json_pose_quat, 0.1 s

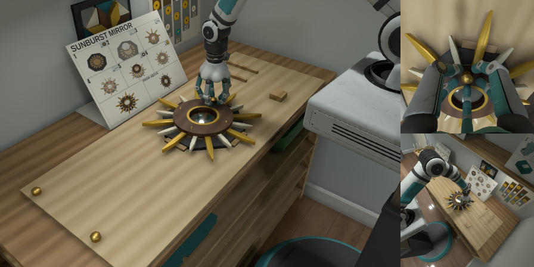R 590 22 68, 1 0 -100, -80 60 -1, 39, tips 0 -28 147, 26 -9 147, 16 22 147, -17 22 147, -26 -8 147. Base. Camera -102 817 743, 54 -57 -62, -72 -69 1
{"arm": {"position": [0.590, 0.022, 0.068], "rotation": [0.003, -0.445, 0.896, -0.002], "gripper": 0.039, "thumb": [0.000, -0.028, 0.147], "index": [0.026, -0.009, 0.147], "middle": [0.016, 0.022, 0.147], "ring": [-0.017, 0.022, 0.147], "little": [-0.026, -0.008, 0.147]}, "base": [0.000, 0.000, 0.000]}

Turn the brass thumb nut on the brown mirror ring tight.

{"arm": {"rotation": [0.002, -0.612, 0.791, -0.001], "index": [0.027, -0.009, 0.147], "middle": [0.016, 0.023, 0.147]}}
